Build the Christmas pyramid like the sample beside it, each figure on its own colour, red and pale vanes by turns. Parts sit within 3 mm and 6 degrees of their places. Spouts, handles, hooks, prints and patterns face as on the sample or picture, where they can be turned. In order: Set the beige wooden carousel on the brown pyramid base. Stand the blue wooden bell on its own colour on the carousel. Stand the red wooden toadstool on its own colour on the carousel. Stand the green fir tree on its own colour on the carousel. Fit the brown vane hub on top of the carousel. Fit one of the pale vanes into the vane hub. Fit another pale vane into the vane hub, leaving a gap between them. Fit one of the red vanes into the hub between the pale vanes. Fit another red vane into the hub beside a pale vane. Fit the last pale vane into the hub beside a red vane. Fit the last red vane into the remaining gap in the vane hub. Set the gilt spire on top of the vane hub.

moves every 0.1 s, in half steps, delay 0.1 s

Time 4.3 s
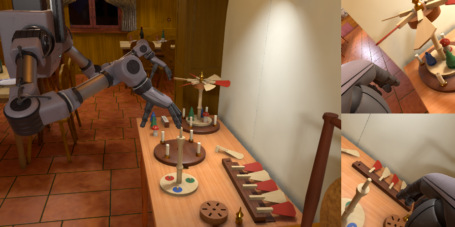C521 R494599490500600500599500517096t515488623i526605624m505606625r484606622l460602603e401578447 L487613704500600500401500483096t515512623i526395624m505394625r484394622l460398603e396603677

hold
R500496500 L500496500
R500488500e500488500 L500488500e500488500
R500476500e500476500 L500476500e500474500
R500464500e500464500 L500464500e500462500
R500454500e501454498 L500454500e502456501
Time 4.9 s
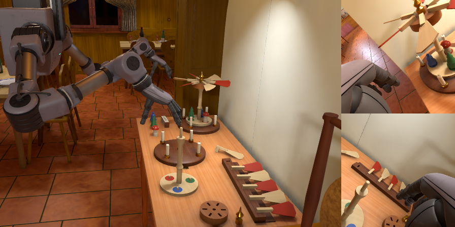C521 R493595490500600500599500517096t515488623i526605624m505606625r484606622l460602603e402575447 L487609705500600500401500483096t515512623i526395624m505394625r484394622l460398603e396600677

R500446500e503448497 L500446500e504454501
R500450500e501452498 L500450500e502456501
R500452500e501452498 L500452500e502454501
R500458500e500456500 L500458500e500456500
R500456500e500454500 L500456500e500456500
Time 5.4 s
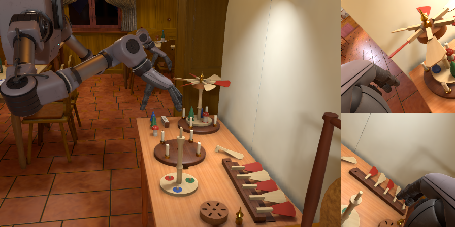C521 R493583490500600500599500517096t515488623i526605624m505606625r484606622l460602603e402563446 L487596705500600500401500483096t515512623i526395624m505394625r484394622l460398603e397589677

R500460500e499460502 L500460500e500458500
R500458500e500458500 L500458500e500458500
R500458500e500458500 L500458500e500458500
R500458500e500458500 L500458500e500458500
R500458500e500458500 L500458500e500458500
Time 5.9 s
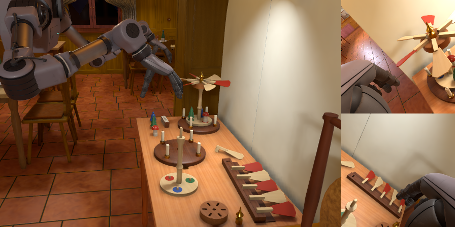C521 R493571490500600500599500517096t515488623i526605624m505606625r484606622l460602603e402551446 L487585704500600500401500483096t515512623i526395624m505394625r484394622l460398603e397578677

R500460500e499460502 L500460500e500458500
R500460500e500458500 L500460500e500458500
R500460500e500458500 L500460500e500458500
R500460500e500458500 L500460500e500458500
R500464500e499464504 L500464500e499460498
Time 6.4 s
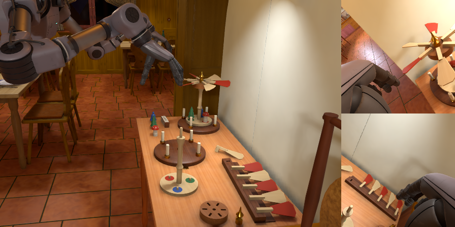C521 R493561490500600500599500517096t515488623i526605624m505606625r484606622l460602603e402540446 L487574705500600500401500483096t515512623i526395624m505394625r484394622l460398603e396567677

R500476500e496474505 L500476500e497468497
R500488500 L500488500e497482497
hold
hold
hold
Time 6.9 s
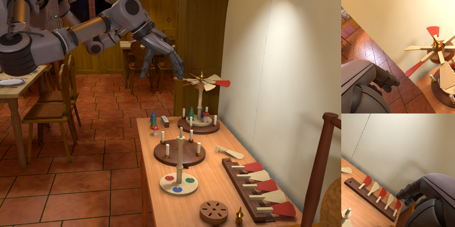C521 R493557490500600500599500517096t515488623i526605624m505606625r484606622l460602603e401535447 L487570705500600500401500483096t515512623i526395624m505394625r484394622l460398603e396560677

hold
L500498500
hold
Rr501484501l501495502
Rr504456492l506472506
Rr505439465l512443490
Rr503454448l511443461
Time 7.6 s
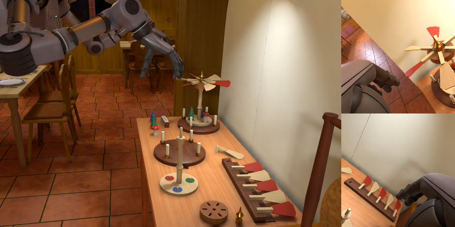C521 R494556490500600500599500517096t515488623i526605624m505606625r487573619l464583609e402535447 L487570705500600500401500483096t515512623i526395624m505394625r484394622l460398603e396560677

Rr501479458l506468454
Rl501493471
Rr500499493l499502489
Rt500501500i500499500m500499500r500501496l500501495
R505508504500504500500t500504501i500496501m500496500
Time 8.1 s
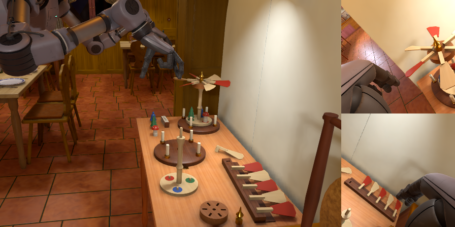C521 R494556490500600500599500517096t515488623i526605624m505606625r489539568l473538562e402535447 L487570705500600500401500483096t515512623i526395624m505394625r484394622l460398603e396560677

R509520511500510500500t500507501i499493501m500492500
R516540523500516500500t500509501i499491501m500490500
R523554529500524500500t500511500i499490500m500489500
R529568537500530500500t500511500i499490500m500489500
R534580543498536499500t500511500i499490500m500489500
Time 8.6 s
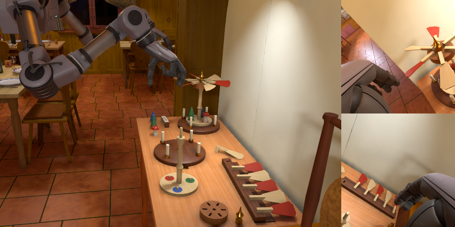C521 R498565495500600501600500504077t515501624i525592626m505593625r489540566l473538560e407557466 L487570705500600500401500483096t515512623i526395624m505394625r484394622l460398603e396560677

R539588548498538501500t500506500i500496500m500495500
R538590550498540501500t500506500i500497500m500495500
R540590549498540499500t500501500i500501500m500499500
R538592550498540499500t500508500i500497500m500496500r500500499l500500499
R537590546498536499500t500501500i500500499m500499500r500500499l500499500
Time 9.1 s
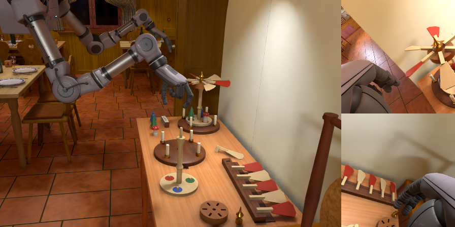C521 R508587507500600501595500470060t515510624i524586626m505584625r489540566l473538559e412575508 L487570705500600500401500483096t515512623i526395624m505394625r484394622l460398603e396560677

R529584537498530499500i500497500m500498500r500499500
R522574525498522499500t500498500i500498500r500500501
R511556513
R503534503499504498500l500501500
R500516500
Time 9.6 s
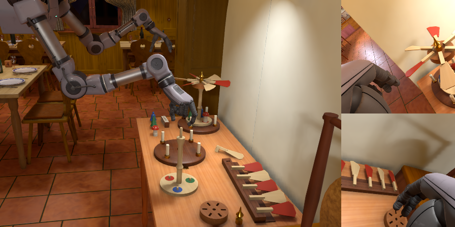C521 R513605514499600500588501452056t515511624i524583626m505582625r489540567l473537560e413576524 L487570705500600500401500483096t515512623i526395624m505394625r484394622l460398603e396560677

hold
hold
R500500500
R500506500t500503500i500497500m500497500
R500518500t500507500i499494500m500493500
R500532500t500510500i499491500m500490500
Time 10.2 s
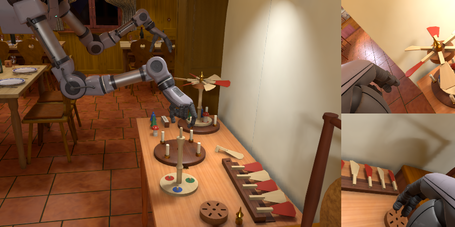C521 R513607514500600500588500452055t515512624i524582626m505582625r489540567l473538560e412576525 L487570705500600500401500483096t515512623i526395624m505394625r484394622l460398603e396560677

R500548500t500511500i499489500m500489500
R500558500t500510500i499489500m500489500
R498562499t500510500i499489500m500489500
R498560499t500510500i499494500m500495500
R500548500t500504500i499494500m500495500
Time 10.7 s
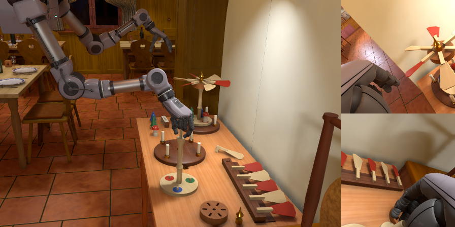C521 R513619514500600500588500452024t515527624i522566626m505565626r489540567l473538560e410577524 L487570705500600500401500483096t515512623i526395624m505394625r484394622l460398603e396560677

R496546501i500499500m500500499
R490546499
Rt503512498i500495498m500495498r500500499l500500499
Ri499491497m500492498r500500497l500500498
Rt500508497i499489497m500492498
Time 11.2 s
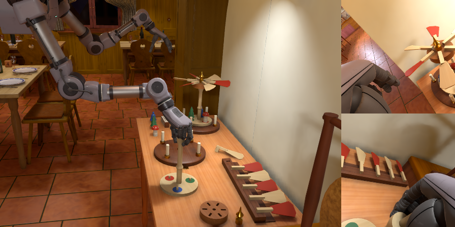C521 R513626514499600500588500452021t514527625i522564626m505563625r489540566l473538559e410577524 L487570705500600500401500483096t515512623i526395624m505394625r484394622l460398603e396560677

Rt500510497m500493498r500500497l500500498
Rt500513497r500501498l500500498
R502496501t500515497r500501498
R502494501t501516496i499492498m500494498r500501498l500501498
hold
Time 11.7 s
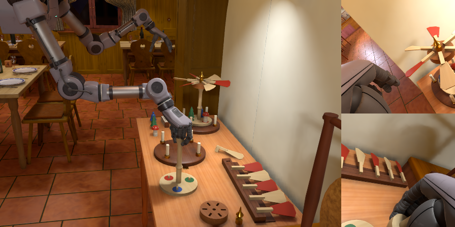C521 R513626514500600500588500452019t513525624i522560625m505560625r489541562l473538556e410577524 L487570705500600500401500483096t515512623i526395624m505394625r484394622l460398603e396560677

Rt502517496i499490497m500492497r500500498l500501498
Rt502518495i499489496r500500498
Rt502519495m500491496r500501498l500500498
R500492500t502520494i499488496r500501498l500501498
R500482500i499489496r500501498
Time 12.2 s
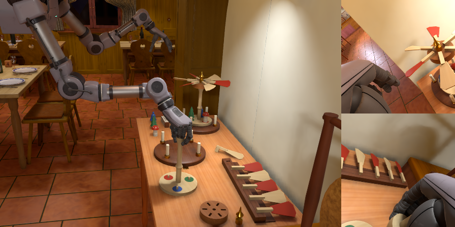C521 R513626514500600500588500452019t512526624i522560626m505560625r488542559l473539554e410577525 L487570705500600500401500483096t515512623i526395624m505394625r484394622l460398603e396560677

R496470499500494500500r500501498l500501499
R493460496500486500500t502519495l500500499
R485462494499476502500t502518495r500500499l500500499
R481468493502468501500
R477472492502462501500i499490496m500492496r500500499
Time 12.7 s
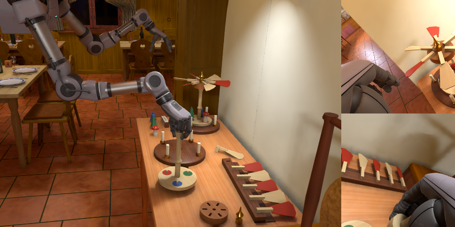C521 R512619513500600500592500460019t512526624i522560625m505560625r488543557l472540551e408578522 L487570705500600500401500483096t515512623i526395624m505394625r484394622l460398603e396560677

R477474492500462500500
R477476492500460500500m500492497
R477478492500460500500
R477478492500462500500t503520494i499489496m500491496
R477476494502462501500
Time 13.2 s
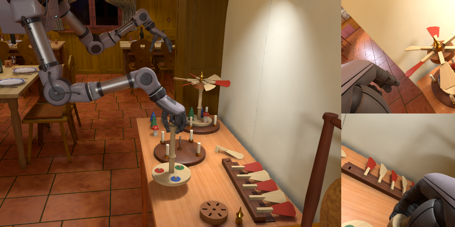C521 R506613511500600500600500494019t512526624i522560625m505560625r488543556l472540551e402579511 L487570705500600500401500483096t515512623i526395624m505394625r484394622l460398603e396560677

R477478492502462501500t503519495
R478478490500462500500
R477478492499462502500
R477476494501464502500
R477476494502462501500
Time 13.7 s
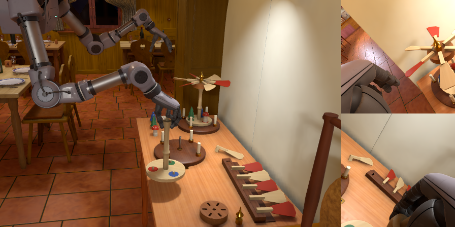C521 R499607510500600499596500528018t512526624i522560625m505560625r488543556l472540551e398577497 L487570705500600500401500483096t515512623i526395624m505394625r484394622l460398603e396560677

R475476491500462500500
R477478492500462500500
R477478492502462501500
R478478490502462501500
R478476490502462501500
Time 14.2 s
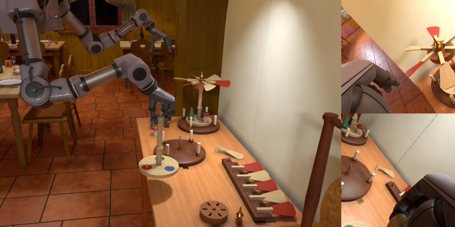C521 R493602508500600500581500559019t512526624i522560625m505560625r488543556l472540551e397571482 L487570705500600500401500483096t515512623i526395624m505394625r484394622l460398603e396560677

R477478492500462500500
R477478492500462500500
R479478492499464502500
R481480493501468502500
R487484496502474501500
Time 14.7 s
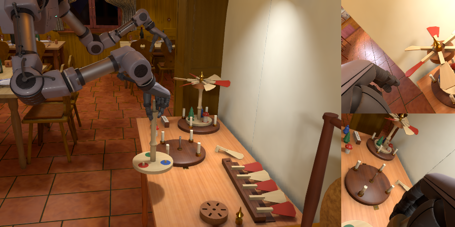C521 R487597506500600500557500582019t512526624i522560625m505559625r488543556l472540551e397563468 L487570704500600500401500483096t515512623i526395624m505394625r484394622l460398603e396560677

R489490495500482500500
hold
hold
hold
hold
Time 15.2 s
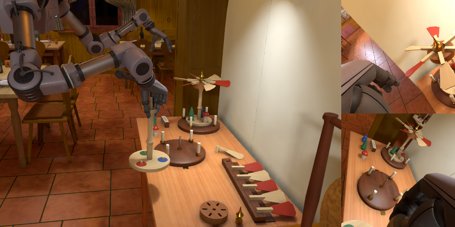C521 R485594505500600500545500589018t512526624i522560625m505559625r488543556l472540551e398559465 L487570705500600500401500483096t515512623i526395624m505394625r484394622l460398603e396560677

hold
hold
R500500500
hold
hold
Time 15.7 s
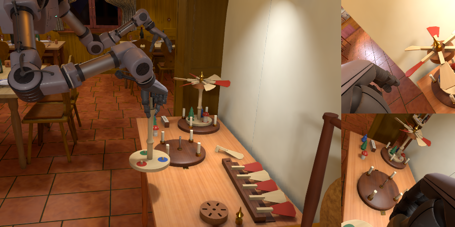C521 R485595505500600500545500589018t512526624i522560625m505559625r488543556l472540551e398559465 L487570705500600500401500483096t515512623i526395624m505394625r484394622l460398603e396560677

hold
Rt501519495 B500499502
B500497509
B501493521
B502489533
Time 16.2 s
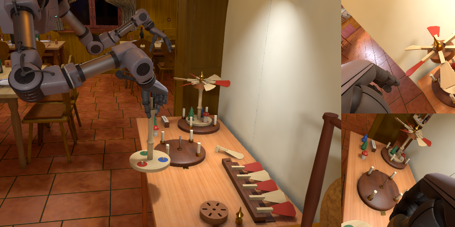C521 R485595506500600500544500590018t511526624i522560625m505560625r488543556l472540551e399559465 L486570705500600500402500482096t515512623i526395624m505394625r484394622l460398603e395560677

B503485545
B503482554
B504479564
Rt504519495i499490497 B504478570
B505476576
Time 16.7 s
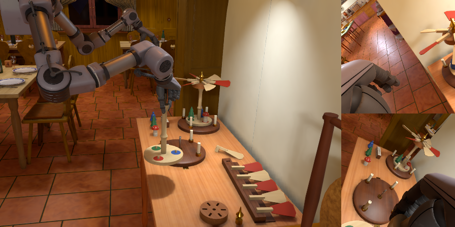C521 R498595520500600500529500596018t510526624i522559625m505560625r488543556l472540551e420559466 L465570717500600500406500466096t515512623i526395624m505394625r484394622l460398603e380560674

B505474581
B505473584
Rt503518495m500492497 B505473583
B505474580
Rm500493497 B505475577
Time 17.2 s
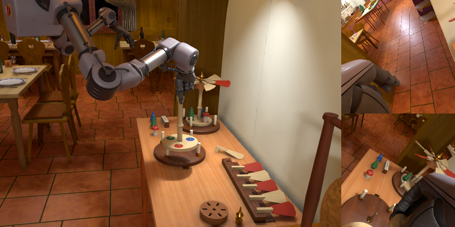C521 R513595550500600500500500600019t511526624i522560626m505560625r488543556l472540551e454559475 L426570729500600500420500441096t515512623i526395624m505394625r484394622l460398603e357560664

Ri499490497 B505477570
Rt502517496 B504479563
B503482556
B502485546
Rt503516496i499491496 B502489534
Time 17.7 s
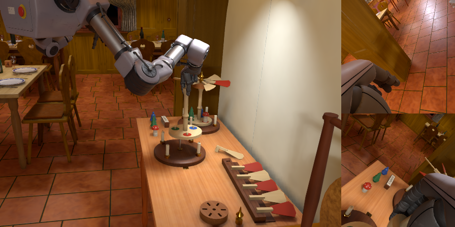C521 R520595577500600500476500597019t511526624i522560626m505560625r488543556l472540551e480559491 L391570730500600500436500423096t515512623i526395624m505394625r484394622l460398603e340560650

Rm500494497 B501493521
Rt503515496i499492497 B501497510
Rt503517496i499491497m500493497
Rt503519495i499490497m500492497
Rt503520494i499489496
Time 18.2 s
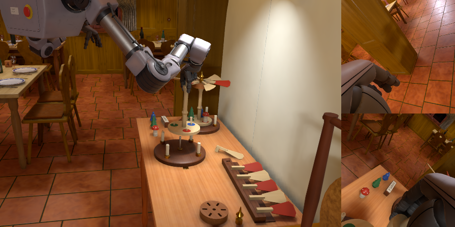C521 R520595586500600500469500595019t512526624i522560625m505560625r488543556l472540551e487559496 L381570729500600500442500418096t515512623i526395624m505394625r484394622l460398603e336560645

hold
Rt502519495
hold
hold
R498498499500496500500
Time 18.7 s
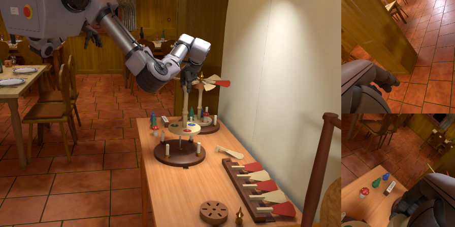C521 R520595586500600500469500595018t511526624i522560625m505560625r488543556l472540551e487559496 L381570729500600500442500418096t515512623i526395624m505394625r484394622l460398603e336560645

R497500497500490500500
R495500495500482500500t503518496i499490497
R492500492500476500500t503517496
R490500491502470501500
R488504490502466501500m500493497
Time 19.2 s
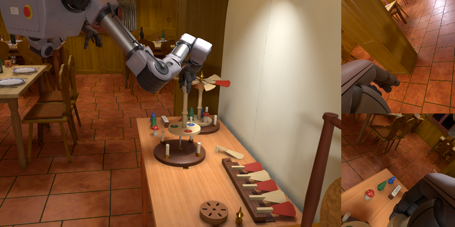C521 R519595585500600500458500591019t511526624i522560626m505560625r488543556l472540551e488559497 L381570729500600500442500418096t515512623i526395624m505394625r484394622l460398603e336560645

R490506491502466501500t503516496i499491497
R488510490500466500500t503515496
R490516491500468500500m500494497
R490520493500474500500t502514497i499492497
R493520494499484502500
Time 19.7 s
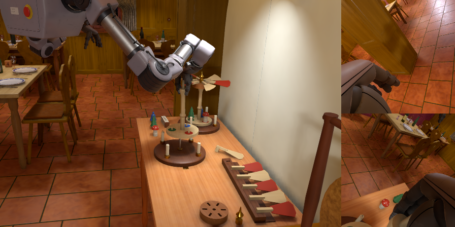C521 R516598582500600502433499574019t512526624i522560626m505560625r488543556l472540551e488560501 L381570729500600500442500418096t515512623i526395624m505394625r484394622l460398603e336560645

R497516497t502516496i499491496m500493497
R500508500500498500500
Rt503518495
Rt503519495i499490497m500492497
Rt503521494i499489496m500491496
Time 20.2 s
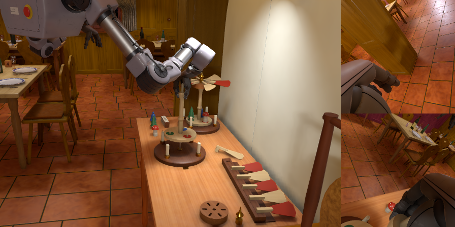C521 R515601582499600502428498569019t512526624i522560625m505560625r488543556l472540551e487562503 L381570729500600500442500418096t515512623i526395624m505394625r484394622l460398603e336560645

Ri499488496
hold
Rt503520494
R502502501i499489496
R502506501502502499500
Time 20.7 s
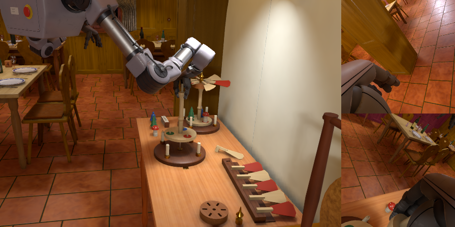C521 R515601582499600502428498569018t512526624i522560625m505560625r488543556l472540551e487562503 L381570729500600500442500418096t515512623i526395624m505394625r484394622l460398603e336560645

R500508500t503519495
R500508500
R500508500
R500508500
Rt503518495m500492497
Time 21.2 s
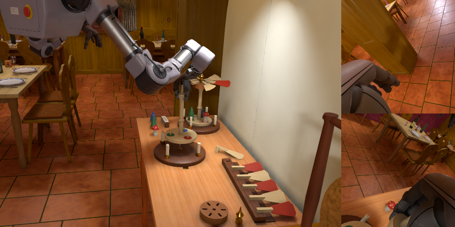C521 R515604582500600503428498570018t512526624i522560625m505560625r488543556l472540551e486563503 L381570729500600500442500418096t515512623i526395624m505394625r484394622l460398603e336560645

hold
hold
R502510501i499490496
R502524501
R500536500
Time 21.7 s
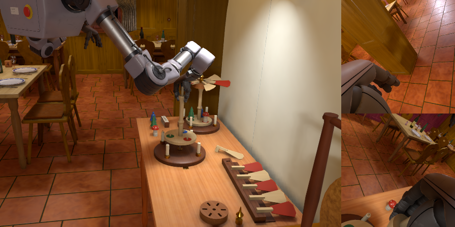C521 R515606582500600503429498570018t512526624i522560625m505560625r488543556l472540551e485563503 L381570729500600500442500418096t515512623i526395624m505394625r484394622l460398603e336560645

R500542500
R500542500
R500540500
R501532498
R500522500
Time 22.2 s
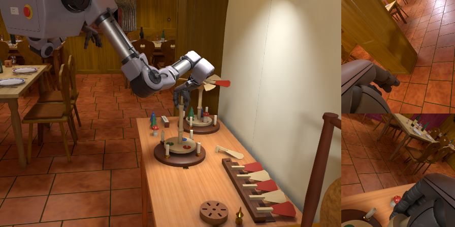C521 R515617582500600503428498570018t512526624i522560625m505560625r488543556l472540551e481567507 L381570729500600500442500418096t515512623i526395624m505394625r484394622l460398603e336560645

R500510500
hold
hold
hold
R499500502t501510498i500494498m500496498
Rt500501500i500499500m500499500
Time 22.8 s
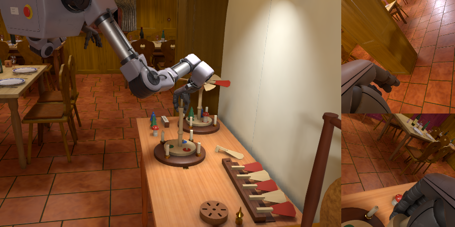C521 R515619582500600503429498570019t512526624i522560625m505560625r488543556l472540551e480568508 L381570729500600500442500418096t515512623i526395624m505394625r484394622l460398603e336560645

Rt500499500i500501500m500501500
hold
Rt500500499i500501500m500501500
Rt500499500i500501500m500501500
Rt500496500i501505500m500505500
R502496501t502493500i501511500m500512500r500498505l500499504
R500486500t503492500i501513500m500513500r500497506
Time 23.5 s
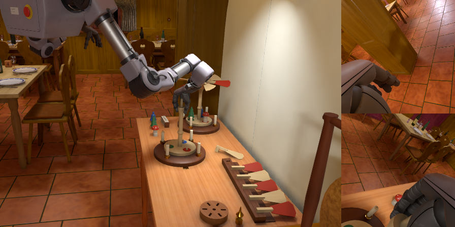C521 R515619582500600503429498570028t512522624i522565625m505564626r488543556l472540551e480568508 L381570729500600500442500418096t515512623i526395624m505394625r484394622l460398603e336560645

R500472500t503493500i501511500m500511500r500498508l500499505
R500454500t502497500l500499504
R502440501t501500500r500500504l500499504
R500432500
R500432500
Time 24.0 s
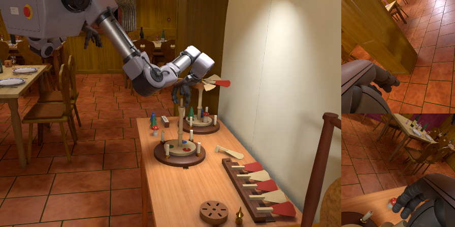C521 R515608582500600503429498570048t515515624i523578625m505578626r489540565l473538559e483565505 L381570729500600500442500418096t515512623i526395624m505394625r484394622l460398603e336560645

R500446500
R500462500
R500482500
hold
hold
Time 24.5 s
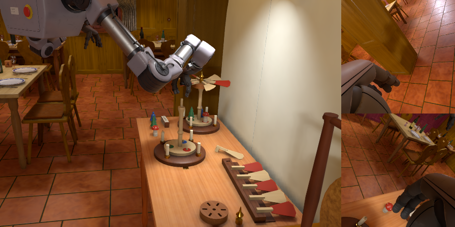C521 R515598582500600503428498570047t515515624i523578625m505578626r489540566l473538559e488560501 L381570729500600500442500418096t515512623i526395624m505394625r484394622l460398603e336560645

hold
B503503504
B512511516
B524522531
B534532544
B539536550
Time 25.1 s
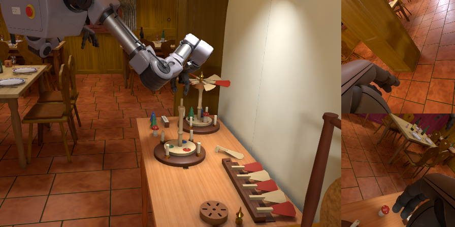C521 R513598593500600503426498567047t515515624i523578625m505578626r489540566l473538559e489560512 L372570734500600500446500416096t515512623i526395624m505394625r484394622l460398603e331560649

R498500501 B538535549
B531528541
B519518527
hold
hold
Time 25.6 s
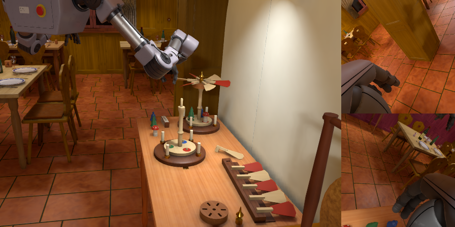C521 R500598637499600503416498555047t515515624i523578625m505578626r489540566l473538559e489561552 L340569754500600500459500409096t515512623i526395624m505394625r484394622l460398603e312560663

hold
hold
hold
hold
R495510509500506500500t500498500i500503500m500503500
